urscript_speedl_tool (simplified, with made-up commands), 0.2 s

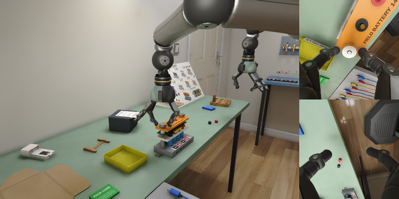R 512 251 1102, 0 100 1, 65 0 -76, 62, tips 0 -41 138, 23 102 129, 0 39 140, -23 101 131. L 48 298 739, 1 100 0, 97 -1 -23, 34, tips 0 26 145, 23 -102 129, 0 -25 147, -23 -101 131. Base. Camera 428, 0 27 96, 100 1 0

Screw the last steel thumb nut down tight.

right: speedl(in_tool([0.000, 0.000, 0.000, 0.00, 0.00, 0.00]), a=5)
right: rq_move(129)
right: set_thumb([0.000, 0.000, 0.000])
right: set_index([0.000, 0.000, 0.000])
right: set_middle([0.000, 0.000, 0.000])
right: set_ring([0.000, 0.000, 0.000])
left: speedl(in_tool([-0.003, 0.003, -0.002, 0.00, 0.00, -0.25]), a=5)
left: rq_move(185)
left: set_thumb([0.000, 0.000, 0.000])
left: set_index([0.000, 0.000, 0.000])
left: set_middle([0.000, 0.000, 0.000])
left: set_ring([0.000, 0.000, 0.000])
set_base([0.000, 0.000, 0.00])
